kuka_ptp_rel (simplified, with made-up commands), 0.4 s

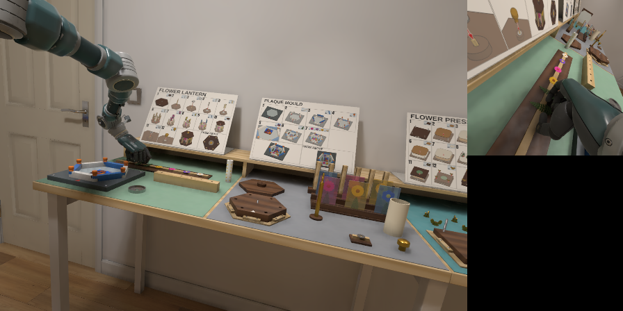R joints 77 7 -121 55 -116 79 -28, 647 -97 14, 21 2 -98, 8 -100 0, 15, tips 17 26 106, 17 68 108, 6 44 74, -10 40 66, -22 39 60. Torso joints 812. Base. Camera -366 -767 334, 95 24 -20, 26 -96 10

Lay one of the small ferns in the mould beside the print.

PTP_REL {A1 -0.66, A2 -0.23, A3 -0.24, A4 -0.90, A5 -0.38, A6 -0.85, A7 -0.57}
GRIP(14.4)
